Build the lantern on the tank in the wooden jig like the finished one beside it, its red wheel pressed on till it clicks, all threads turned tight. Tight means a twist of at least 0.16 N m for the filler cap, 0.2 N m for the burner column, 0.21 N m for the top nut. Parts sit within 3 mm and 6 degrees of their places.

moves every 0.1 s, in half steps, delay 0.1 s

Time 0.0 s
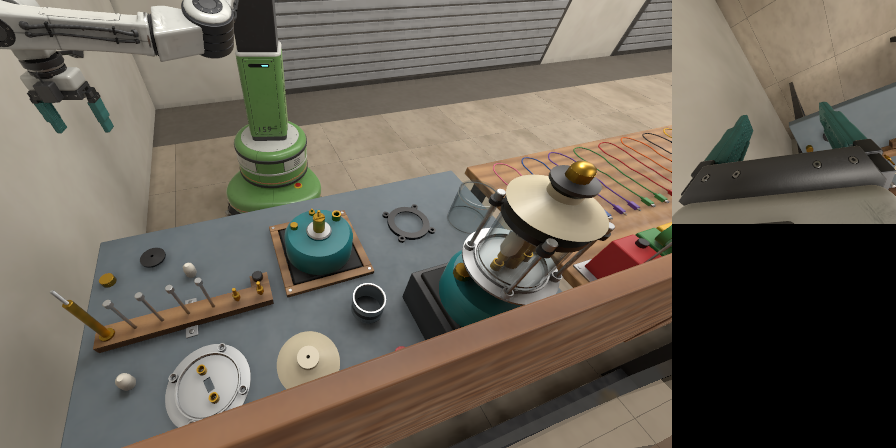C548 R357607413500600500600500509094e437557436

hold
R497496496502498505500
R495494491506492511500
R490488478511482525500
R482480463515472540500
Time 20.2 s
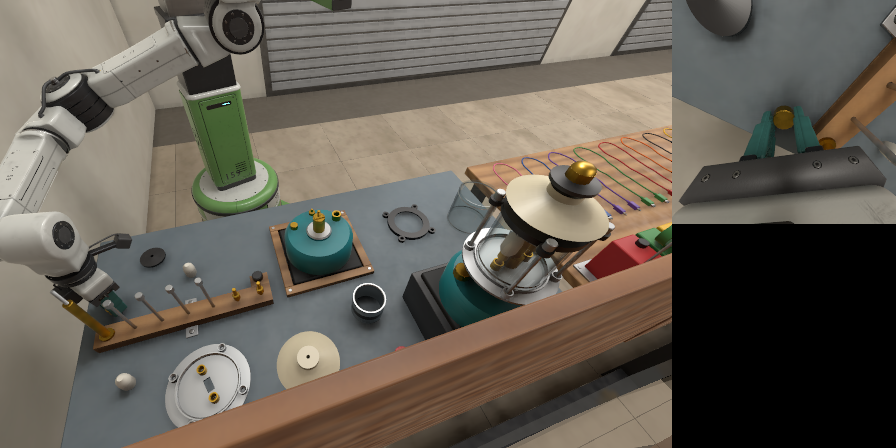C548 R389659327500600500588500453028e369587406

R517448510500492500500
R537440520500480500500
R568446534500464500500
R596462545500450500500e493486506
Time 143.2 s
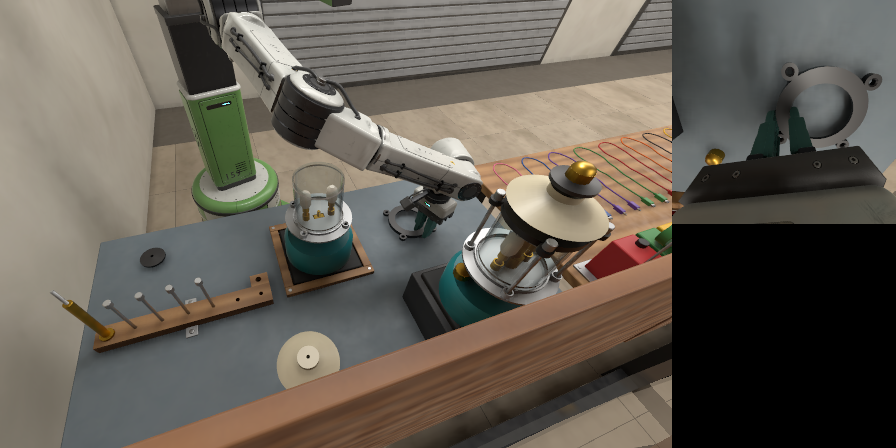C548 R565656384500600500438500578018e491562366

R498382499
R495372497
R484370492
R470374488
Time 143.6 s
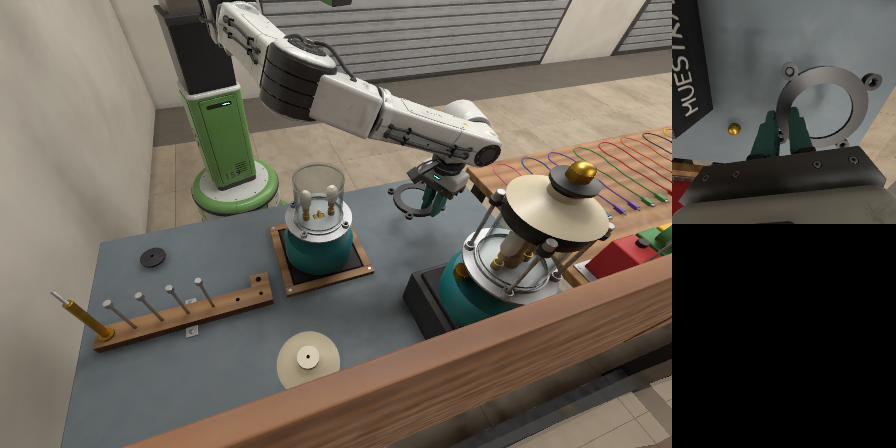C548 R564634384500600500438500578018e488550364

R451384482e439434485
R433394473502502501500e424442482
R413412464
R400428460500502500500
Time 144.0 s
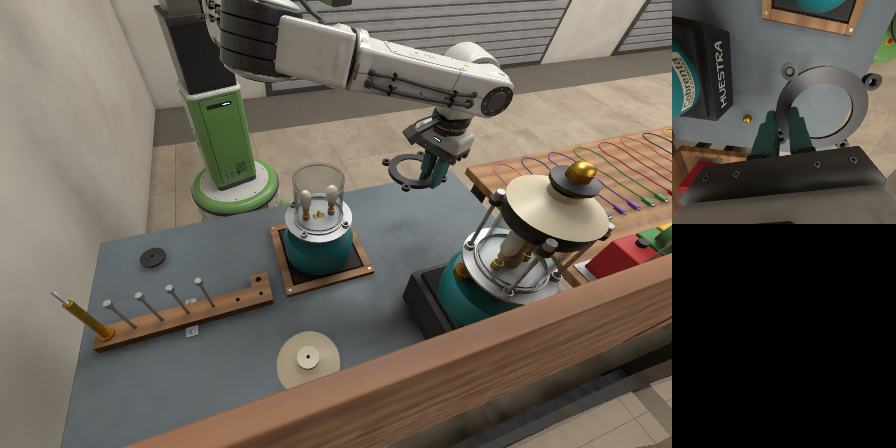C548 R555610380500600500438500578018e476536361

R391444458499502502500
R386452456499502502500
R382458454502502501500
R384462455502504501500
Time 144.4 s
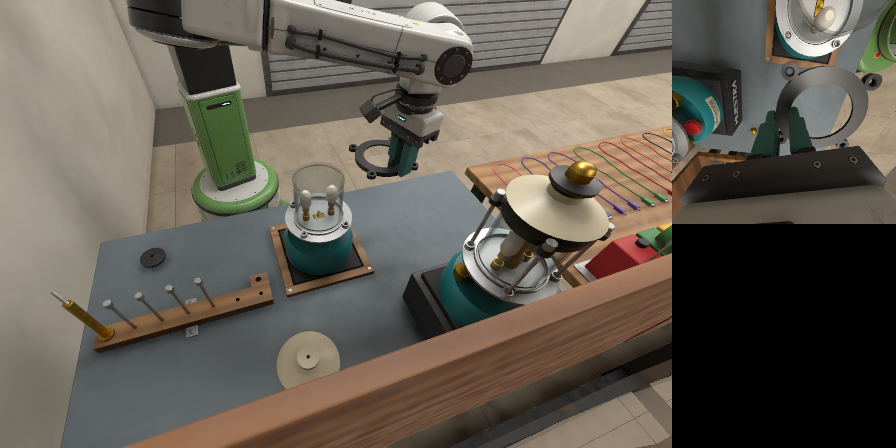C548 R530596370500600499439501579018e445525359

R392464457
R403474462e402492521
R426498470e425508514
R449522481
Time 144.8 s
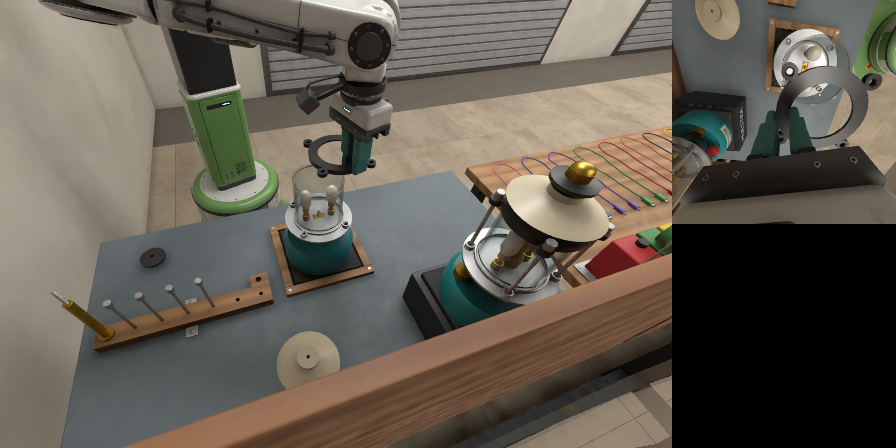C548 R508590362500600500440500580018e424523363

R474532490
R488528497500502500500
R498514499
R500504500
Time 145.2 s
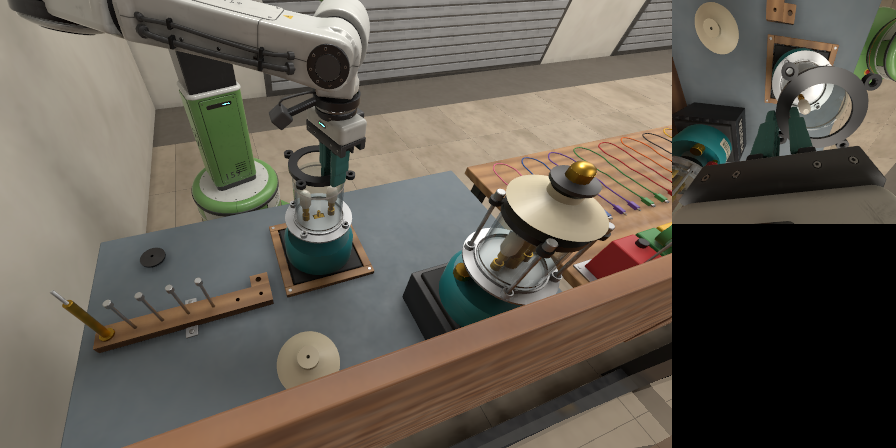C548 R503595360500600500441500581018e421526363

hold
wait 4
R500510500
R500520500
R499526502
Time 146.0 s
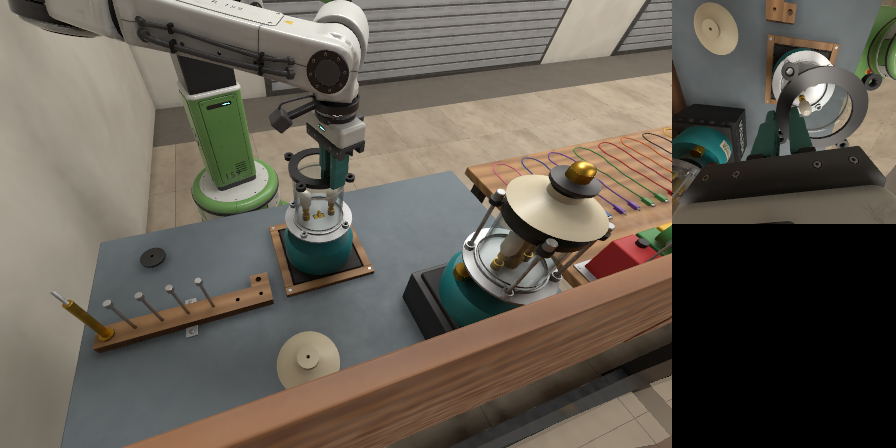C548 R503596360500600500441500581018e421526362

R501522503
R500520500
R500516500
hold
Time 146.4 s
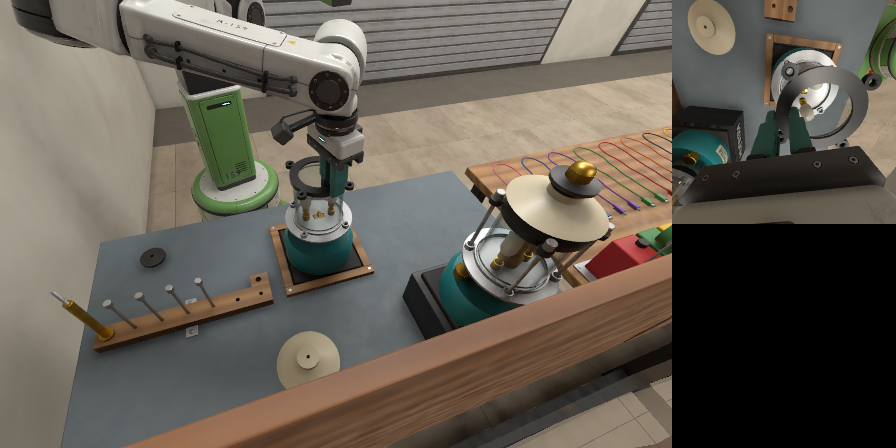C548 R503602360500600500441500581018e422529361

hold
hold
hold
R500500500
R500502500
hold
hold
R500502500500500500511
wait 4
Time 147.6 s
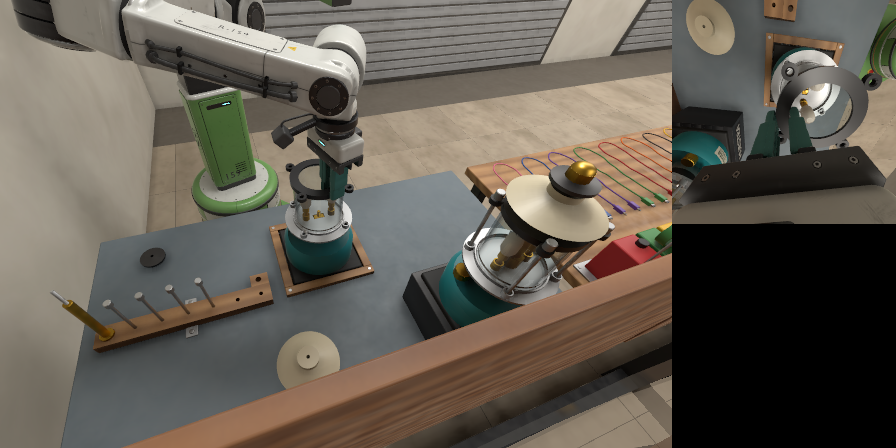C548 R503602360500600500441500581018e422529361

hold
hold
hold
R500486500
R498470499500498500500
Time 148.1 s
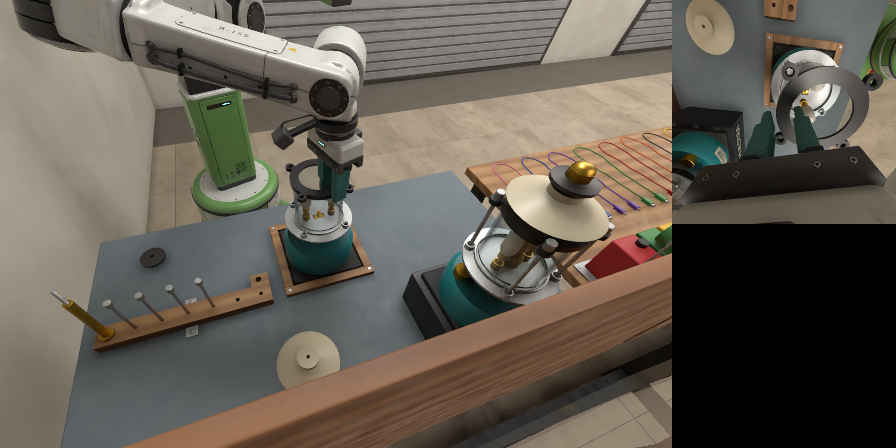C548 R503603360500600500441500581029e422530361

R488454497498488499503
R476452491500476500500
R454468481500456500500
R435490470499438502500
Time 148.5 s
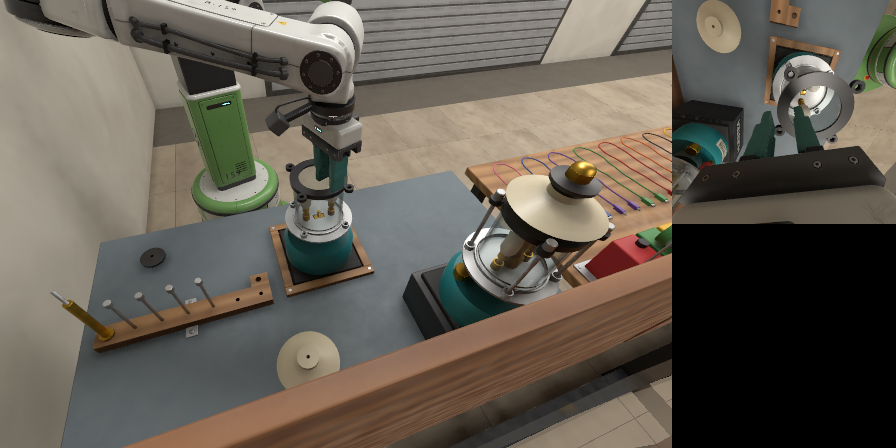C548 R500594358500600500431500573030e416526364

R416504463500420500500
R405508458500408500500
R399508455500402500500
R399508455499402502500
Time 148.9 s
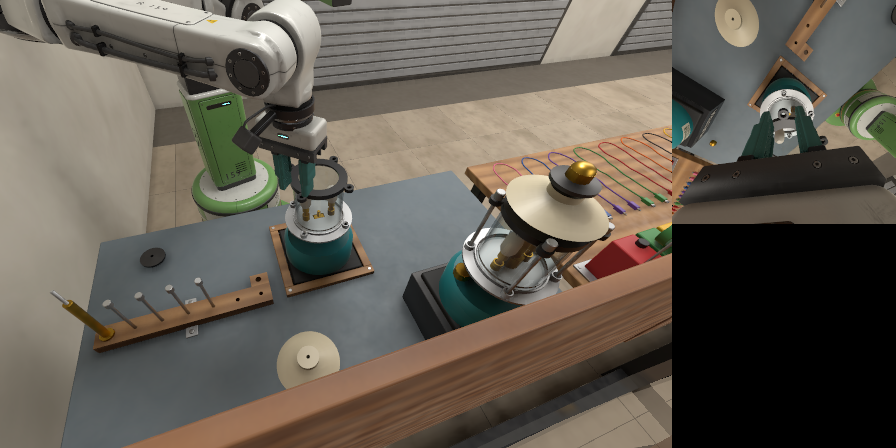C548 R482595350501600500403501522032e399533370

R401508456499402502500
R401508456499402502500
R403508457499404502500
R405508458500406500500
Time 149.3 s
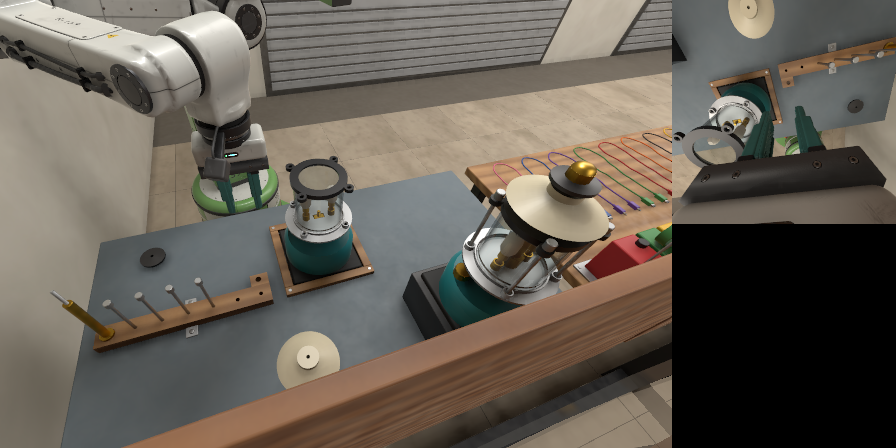C548 R461596341500600500411500454032e386539379

R407508459500408500500
R407508459500408500500
R407508459499408502500
R407508459499408502500
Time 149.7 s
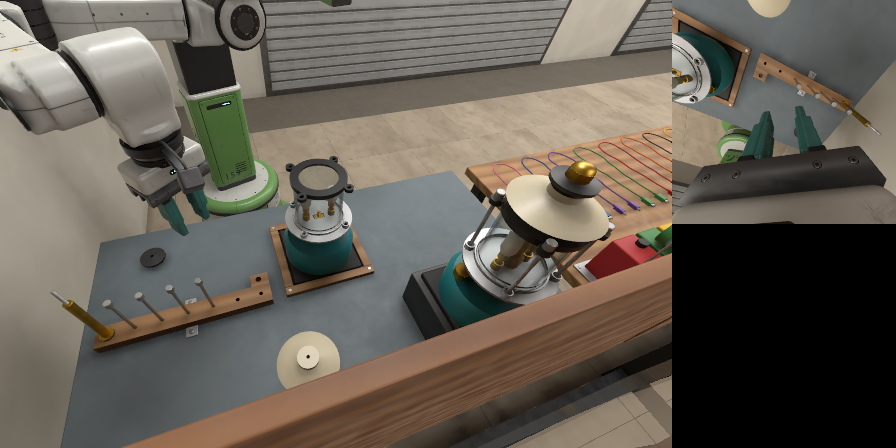C548 R444598333501600500451500413032e379543385

R407506459500406500500
R407506459500406500500
R407508459499408502500
R407508459499408502500
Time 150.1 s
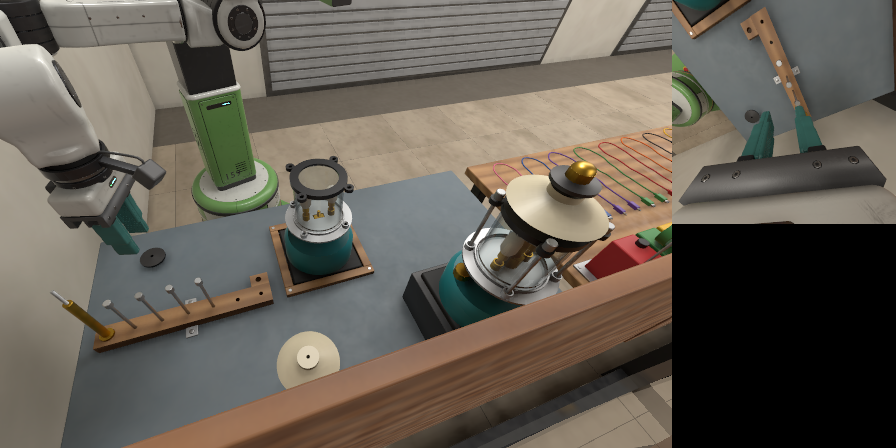C548 R422600323501600500523500403032e374547391

R407508459500410500500
R414508462500414500500
R423508466499420502500
R437524473499436502500
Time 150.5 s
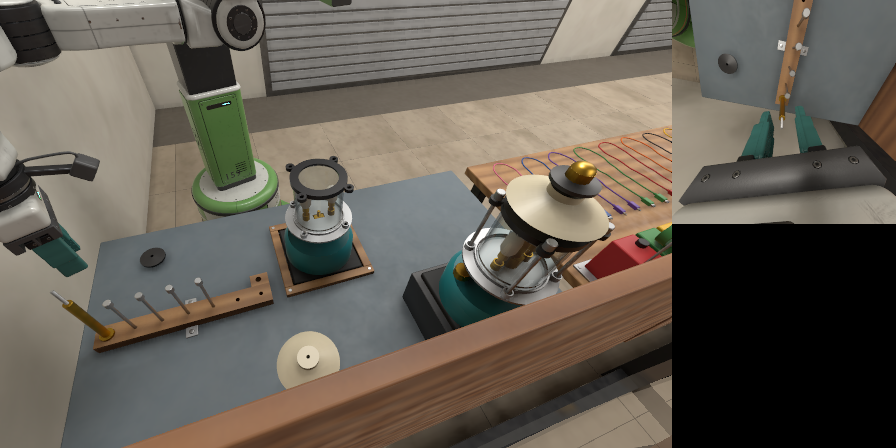C548 R403602315500600500576500435032e373548391

R454544481500454500500
R475562488500474500500
R489566495497488501500
R498556499
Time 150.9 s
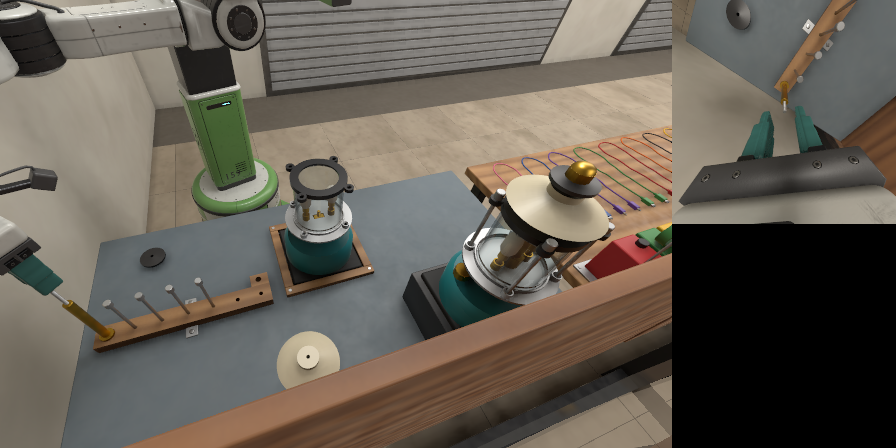C548 R395610311500600501591500459032e373553391

R500536500
R502518501
hold
hold
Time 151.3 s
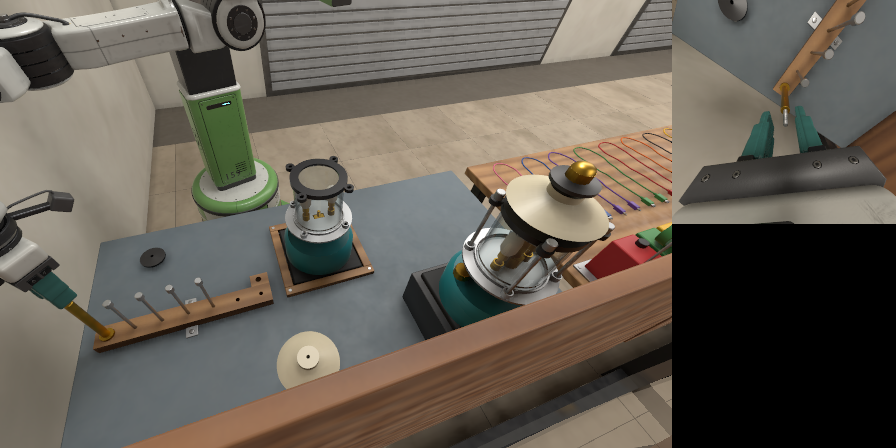C548 R395618311500600500592500460032e373557391

R500498500
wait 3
R501510498500500500493
R501522498
R501536498
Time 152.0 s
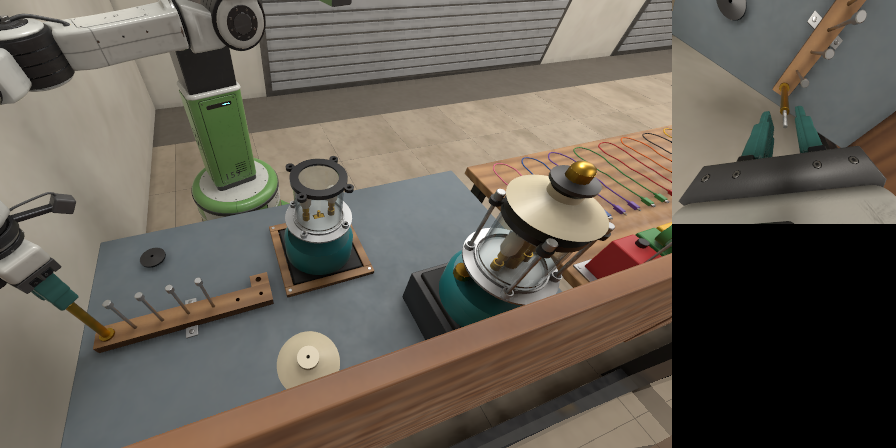C548 R395621311500600500592500460032e373558391

R500542500
R500536500
R500524500
R500512500
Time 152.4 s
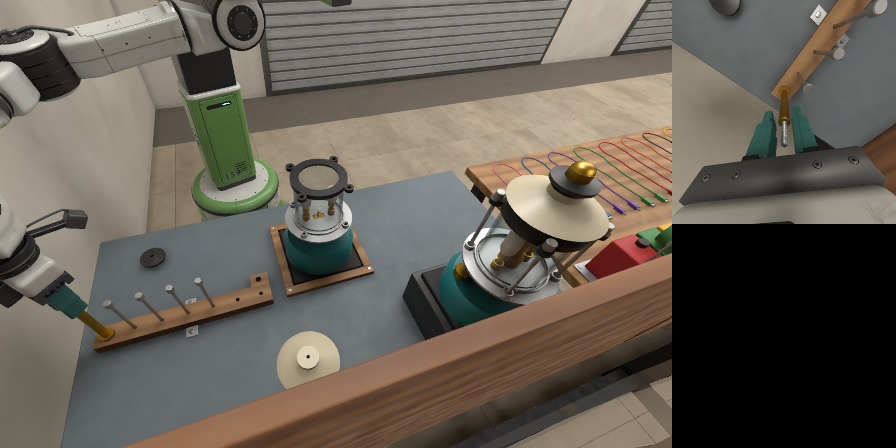C548 R395627311500600500592500460025e374562390

hold
hold
R500498500500500500475
hold
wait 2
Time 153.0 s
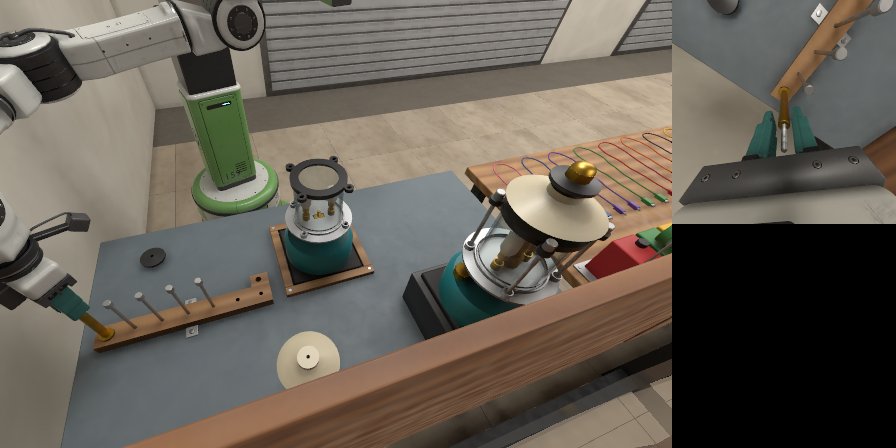C548 R395628311500600500592500460024e374562390

hold
hold
hold
hold
R500484500
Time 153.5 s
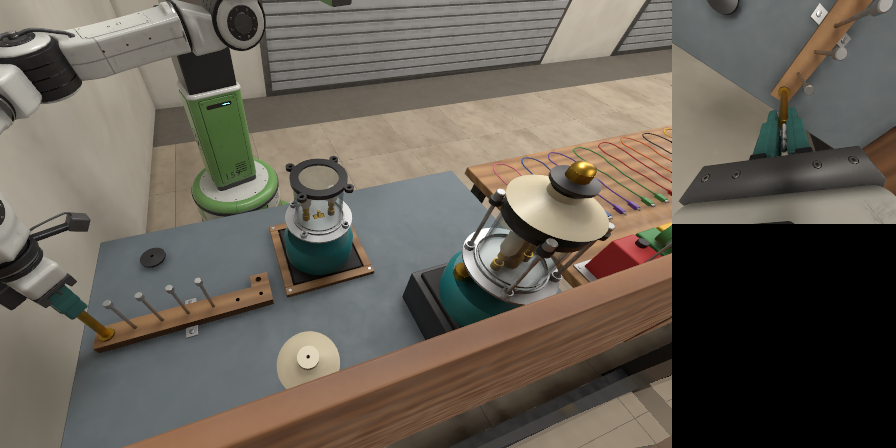C548 R395628311500600500592500460014e374562390

R500464500
R500432500e497472501
R501408503
R505384504500498500500
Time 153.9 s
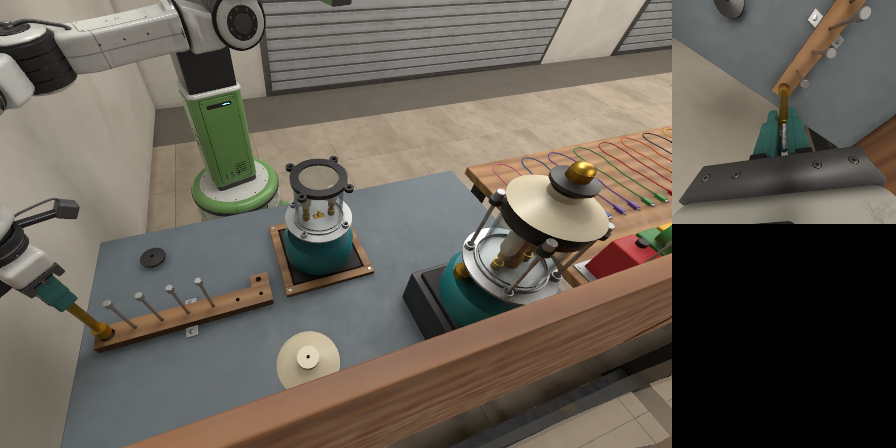C548 R395616311500600500592500460014e373557391

R514374509502494501500
R530372516502486501500
R547380526500478500500
R569398541500468500500
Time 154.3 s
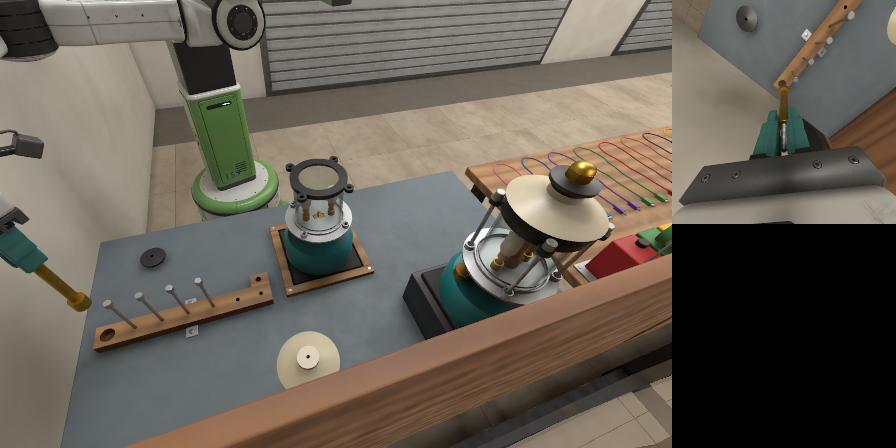C548 R401590314500600500595500469014e374542391

R586418551501458498500
R601442558501452498500
R608458561501448498500
R614468564502446501500
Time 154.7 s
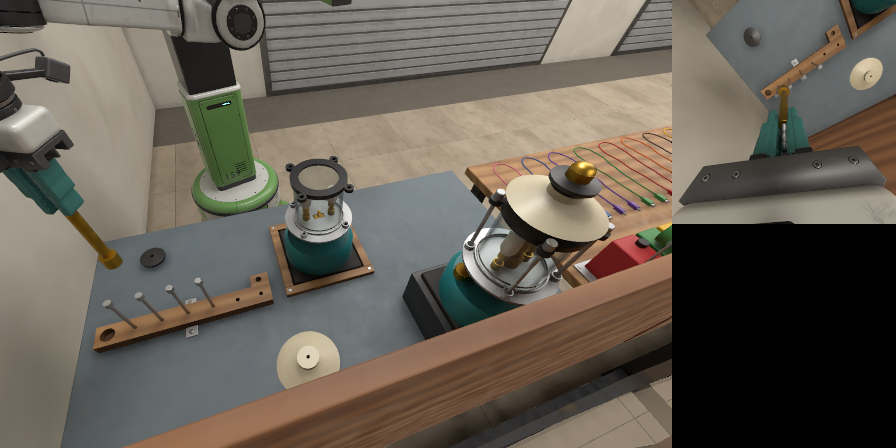C548 R417577324500600500600500496014e374536392

R615472565502444501500
R617474566501444498500
R615474567501444498500
R615472567501446498500
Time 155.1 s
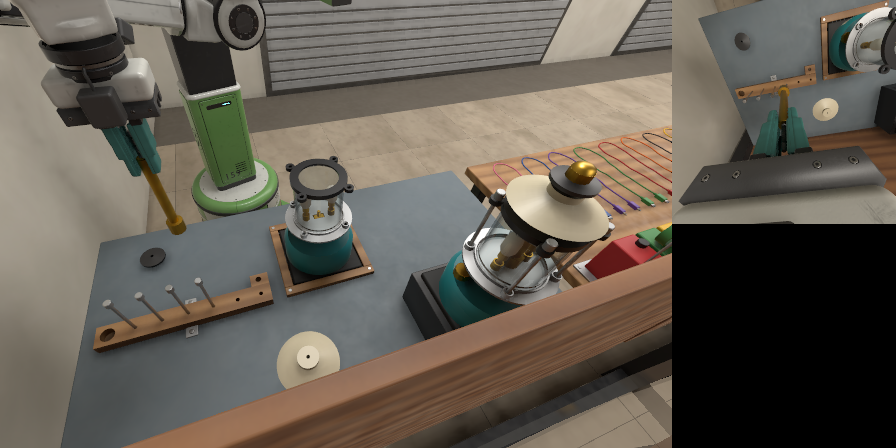C548 R444571339500600500591500540014e380532387

R615472565501446498500
R615472565500446500500
R615472565500444500500
R615472567500444500500
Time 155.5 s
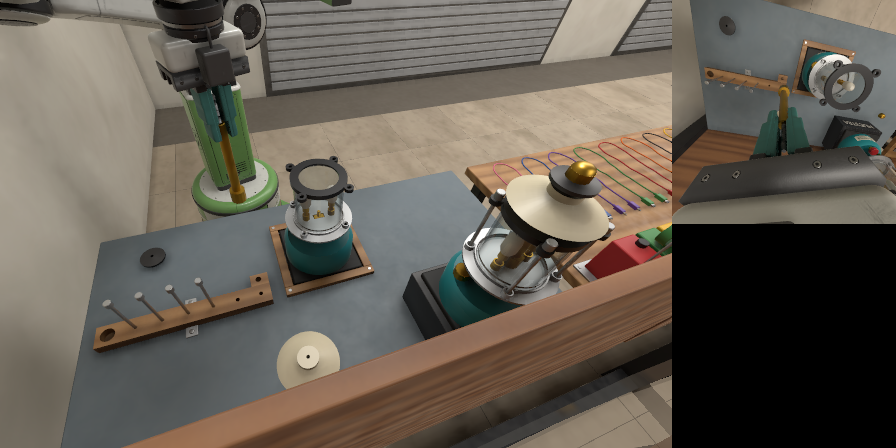C548 R468565353500600500569501573014e392528376

R611474565501446498500
R603476559501452498500
R591484551500458500500e582480465
R570510539500468500500e565494473
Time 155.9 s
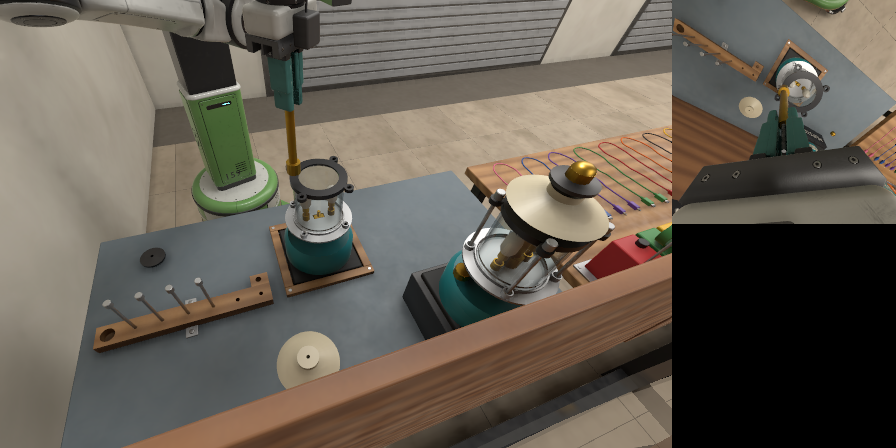C548 R488560364500600500542500591014e406526369

R546538528500476500500e541516477
R525562514501488498500e517534482
R508570506e501538487
R500556500
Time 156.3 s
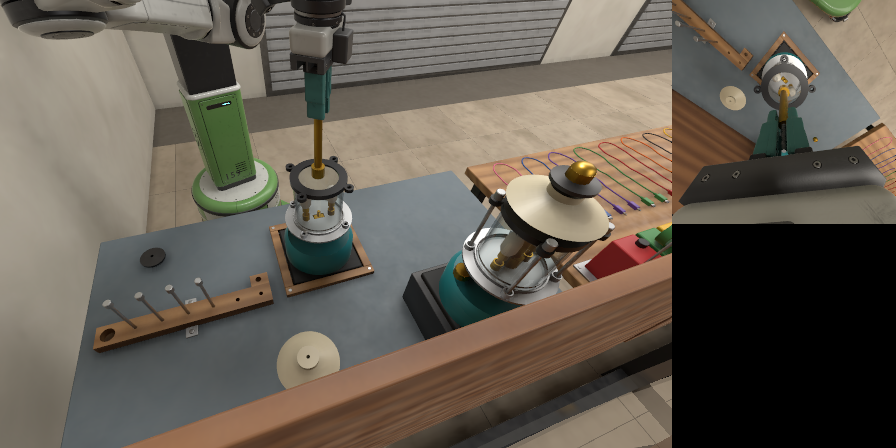C548 R497570369500600500528500596014e416528364

R498534499500500500500
R499516502
hold
hold
